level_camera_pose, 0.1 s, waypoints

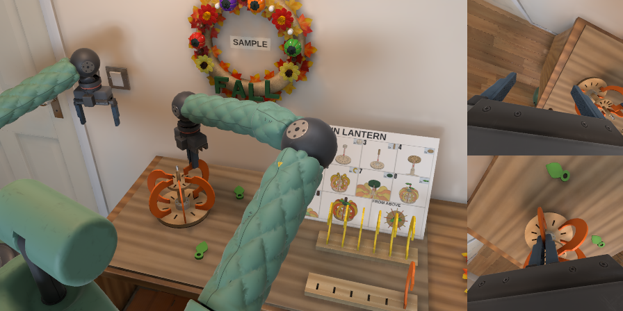R -169 855 1198, 0 100 0, 66 0 -75, 4. L -481 757 1326, 0 100 0, 99 0 -17, 110. Camera 1022, -3 57 82, 100 5 0
R458714550500600500566500425004 L380689582500600500599500483110

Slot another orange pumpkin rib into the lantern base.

R458716550500600500566500425000
